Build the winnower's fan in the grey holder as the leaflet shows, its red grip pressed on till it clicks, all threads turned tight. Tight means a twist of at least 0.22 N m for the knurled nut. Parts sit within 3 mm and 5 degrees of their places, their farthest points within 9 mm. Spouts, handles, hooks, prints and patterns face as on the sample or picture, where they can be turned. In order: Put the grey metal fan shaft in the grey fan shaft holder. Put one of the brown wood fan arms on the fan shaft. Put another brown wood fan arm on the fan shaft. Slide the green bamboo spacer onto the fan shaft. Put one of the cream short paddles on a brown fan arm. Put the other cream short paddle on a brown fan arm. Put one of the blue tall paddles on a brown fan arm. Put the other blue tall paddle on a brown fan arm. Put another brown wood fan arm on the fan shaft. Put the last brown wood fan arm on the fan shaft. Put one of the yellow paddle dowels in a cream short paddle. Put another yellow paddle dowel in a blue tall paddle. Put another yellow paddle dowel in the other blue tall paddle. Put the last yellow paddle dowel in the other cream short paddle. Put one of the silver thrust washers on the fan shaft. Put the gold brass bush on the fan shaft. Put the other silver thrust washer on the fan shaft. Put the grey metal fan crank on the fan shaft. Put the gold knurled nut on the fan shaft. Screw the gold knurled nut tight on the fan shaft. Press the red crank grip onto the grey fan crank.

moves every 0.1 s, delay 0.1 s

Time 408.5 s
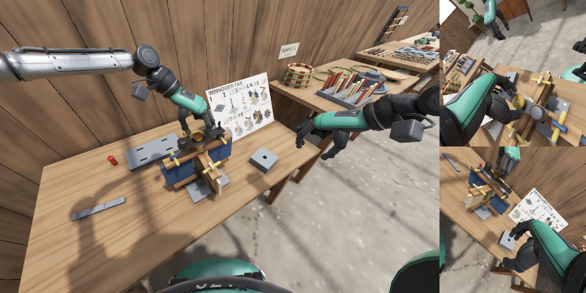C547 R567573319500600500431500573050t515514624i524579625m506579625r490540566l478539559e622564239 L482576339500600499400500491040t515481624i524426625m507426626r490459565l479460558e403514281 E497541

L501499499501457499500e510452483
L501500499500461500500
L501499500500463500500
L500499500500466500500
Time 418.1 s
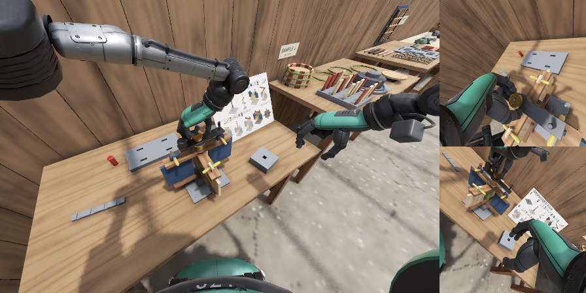C547 R567573319500600500431500573050t515514624i524579625m506579625r490540566l478539559e622564239 L482581339500600500600500503040t515481624i524426625m506426625r490460566l479461560e444506293 E497541

hold
Lt500498500i500501500m500501500
L501500500500501500500t500495500i500504500m500505500
L501500500500503500500t500495500
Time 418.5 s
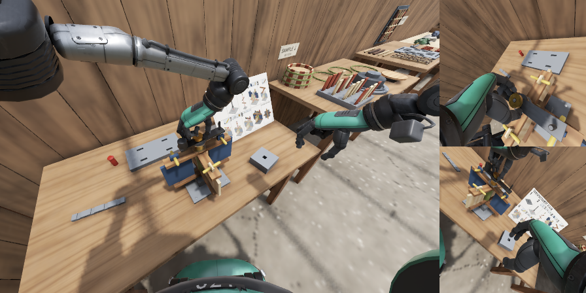C547 R567573319500600500431500573050t515514624i524579625m506579625r490540566l478539559e622564239 L482581339500600500600500503038t515480624i524427625m506427625r490460566l479461560e444506293 E497541

L500500500500504500500t500495500i500504500m500505500
L499499500500504500500t500496500i500504500m500504500
L499499500500505500500t500501500m499500500
L500499500500507500500t501487497i499504499m500505498r500500499l500500499
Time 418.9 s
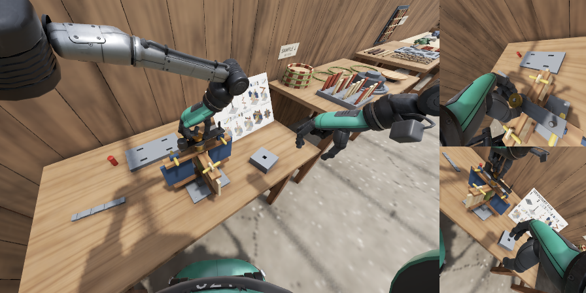C547 R567573319500600500431500573050t515514624i524579625m506579625r490540566l478539559e622564239 L482581339500600500600500497030t516476625i524431625m506432626r490460566l479461560e443506293 E497541

L500500500500514500500t502471490i498511497m500513495r500500497l500500497
L500500500500523500500t503463485i498515495m500517493
L499499500500536500500t502470489i498513496m499514494r500500497l501500497
L499500500500548500500t501473490r500500497l501499497e463493491
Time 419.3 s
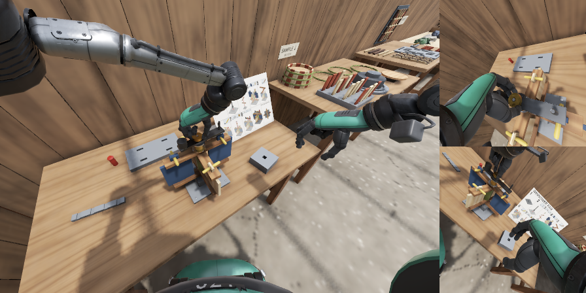C547 R567573319500600500431500573050t515514624i524579625m506579625r490540566l478539559e622564239 L482581339500600499596499473026t516473624i524432625m506432625r490460564l479461557e440504292 E497541

L499500500500556500500i498512497r500500497
L499499500500558500500m500513495r500500497l500500498
L499499500500558500500t500475492i499511497m501512496r500500497l500500498e450499481
L500500500500558500500t500477492i499510497m501511496l500500498
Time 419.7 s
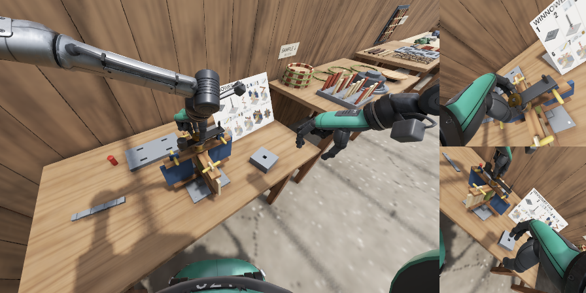C547 R567573319500600500431500573050t515514624i524579625m506579625r490540566l478539559e622564239 L483581339500600499549499413026t517473624i523432625m505432625r490460560l479460554e424501287 E497541

L500500500500558499500t499478493i499509497r500499498l500499498e453507477
L500500500500558499500t499480494i499508498m500510497
L500499500500553499500t499481494i499507498r499499498l500499499
L500500500500546499500r499499499l500499499e479510488
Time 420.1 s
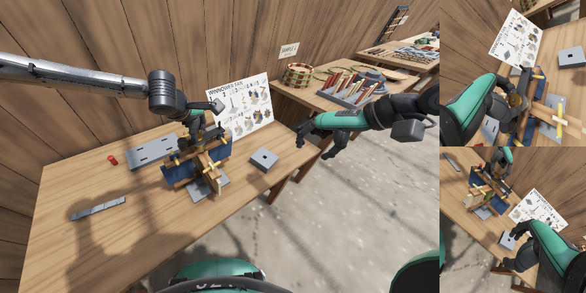C547 R567573319500600500431500573050t515514624i524579625m506579625r490540566l478539559e622564239 L483581338500600499470499405027t515474624i523432625m506432625r490459558l479459552e406504279 E497541

L500500501500541499500t501480494i499508498
L501499501501539500500t501477493i499509498m499512496r500498499e488522499
L501499501501539500500t501475492i499510497m499513495e487540505
L500500500500540500500e493549508
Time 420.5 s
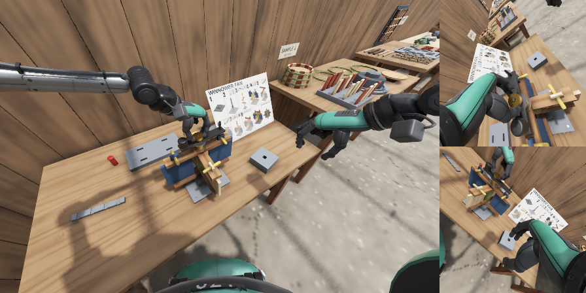C547 R567573319500600500431500573050t515514624i524579625m506579625r490540566l478539559e622564239 L483581339501600500423500436027t515474624i524432625m506432625r490458556l478459551e399510276 E497541

L499500500499545500500t501476492e503552513
L499500500500551500500m500512495
L500500500500556499500
L501500500500558500500
